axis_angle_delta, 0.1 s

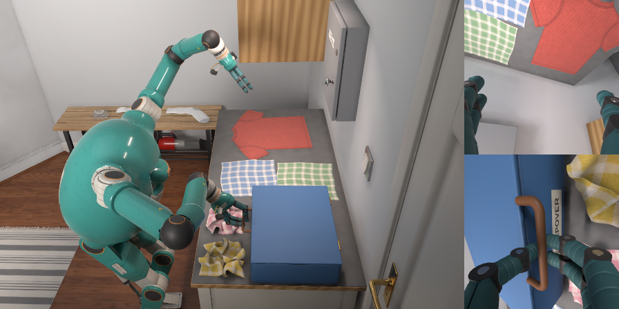R 484 -152 107, 64 1 -77, -77 0 -64, 2, tips 0 -10 144, 12 9 145, -12 9 146. L 465 381 401, 49 19 -85, -35 94 1, 126, tips 0 75 145, 12 -74 147, -12 -74 147. Base. Camera 553 -1212 1187, -7 80 -59, 100 6 -4

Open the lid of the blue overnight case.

right position: 0.1 0.1 2.1; gripper: 0.0; thumb: 0.0 0.8 -0.4; index: 0.0 -0.5 -0.2; middle: 0.0 -0.6 -0.3
left position: 0.0 0.0 0.0
base: 0.0 0.0 0.0
